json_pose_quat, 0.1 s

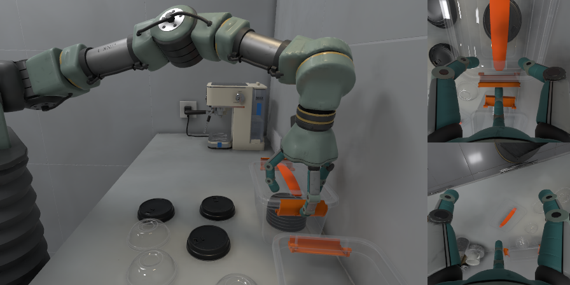R 451 15 1153, 0 0 -100, 0 100 0, 142, tips 0 -82 147, 71 41 147, -71 41 147. L 566 515 1027, -12 13 -98, 26 96 10, 73, tips 0 47 147, 42 -22 146, -34 -20 147. Camera 778 83 1275, -69 66 -31, 69 73 1
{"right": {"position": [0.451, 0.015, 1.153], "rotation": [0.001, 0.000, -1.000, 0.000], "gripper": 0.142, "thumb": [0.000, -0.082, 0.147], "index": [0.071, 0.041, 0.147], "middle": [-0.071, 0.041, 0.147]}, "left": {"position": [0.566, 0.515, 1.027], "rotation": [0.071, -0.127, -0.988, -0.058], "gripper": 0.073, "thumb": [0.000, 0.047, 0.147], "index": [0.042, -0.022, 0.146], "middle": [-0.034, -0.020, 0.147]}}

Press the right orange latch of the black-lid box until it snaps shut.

{"right": {"position": [0.452, 0.016, 1.153]}, "left": {"position": [0.566, 0.516, 1.015], "rotation": [0.067, -0.129, -0.988, -0.053], "gripper": 0.058, "thumb": [0.000, 0.041, 0.146], "index": [0.034, -0.019, 0.146], "middle": [-0.027, -0.016, 0.145]}}
